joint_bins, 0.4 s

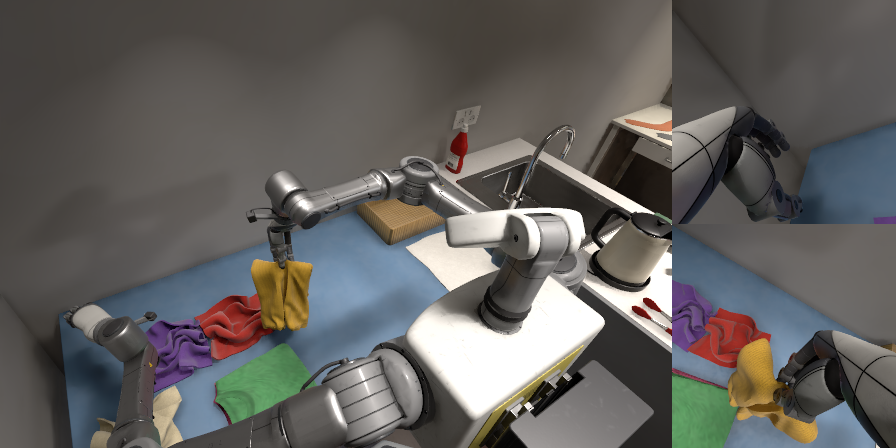R joints 90 16 -67 96 81 -98 105, 541 159 315, -46 9 -88, 87 -15 -47, 0, tips 18 49 131, 23 64 136, 6 60 134, -11 56 131. L joints 21 63 -35 79 -2 -38 84, 717 630 144, 41 23 -88, -78 -41 -47, 59, tips 12 -13 134, 25 -89 136, 7 -88 135, -11 -90 131. Torso joints 795. Base. Camera -120 446 1081, 63 -42 -66, -52 -85 5

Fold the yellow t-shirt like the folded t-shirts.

128 131 126 133 126 132 109 0 128 128 129 128 128 128 128 128 128 128 128 128 128 128 128 128 128 128 128 147 128 128 128 128 128 128 128 128 128 128 128 128 128 128 128 128
